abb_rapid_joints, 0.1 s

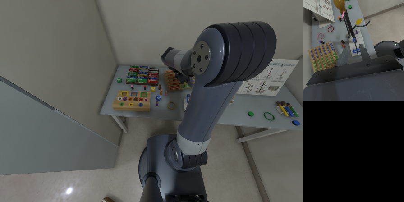R joints -8 23 95 -43 79 120, 436 -97 284, -8 -69 -72, -99 12 0, 38. Torso joints 510. Base. Camera 10 153 742, 54 -1 -84, -1 -100 0
MoveAbsJ [-8.2,23.5,95.2,-43.3,79.4,120.4], vmax, fine, tool0;
g_MoveTo 37.6;
Set_torso [510.3];
Set_base [0.0,0.0,0.0];

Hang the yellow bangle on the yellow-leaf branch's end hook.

MoveAbsJ [-10.5,29.1,97.2,-42.2,75.2,127.5], vmax, fine, tool0;
g_MoveTo 46.2;
